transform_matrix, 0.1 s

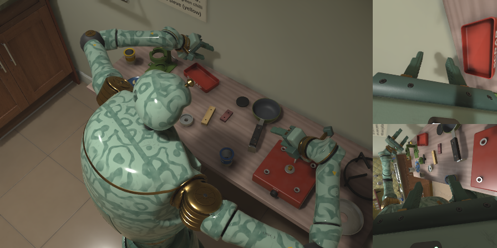R 437 -160 263, 2 82 -57, 33 -55 -77, 56. L 536 382 165, 74 -17 -65, -58 33 -75, 50. Base. Camera -176 -598 1308, 31 51 -81, 83 -56 -4
right matrix: 0.942 0.334 0.016 0.437 0.179 -0.546 0.819 -0.160 0.282 -0.769 -0.574 0.263; gripper: 0.056
left matrix: -0.339 -0.575 0.744 0.536 -0.929 0.328 -0.170 0.382 -0.146 -0.749 -0.646 0.165; gripper: 0.050
base: 0.000 0.000 0.000

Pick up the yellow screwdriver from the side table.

right matrix: 0.943 0.334 0.016 0.437 0.179 -0.546 0.819 -0.160 0.282 -0.769 -0.574 0.263
left matrix: -0.290 -0.707 0.645 0.518 -0.955 0.259 -0.145 0.423 -0.065 -0.658 -0.750 0.160
